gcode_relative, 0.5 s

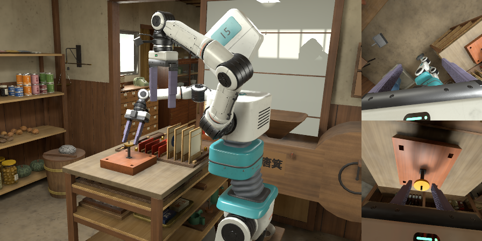R 606 50 128, -2 48 -88, -100 -2 1, 62. L 179 400 431, 0 0 -100, 87 -50 0, 128. Base. Camera -406 1291 604, 48 -85 -22, -86 -50 3

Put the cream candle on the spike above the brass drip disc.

T1 G91 G1 X-4.4 Y-27.8 Z27.2 A0.6 B-0.1 C0.0 S62.4
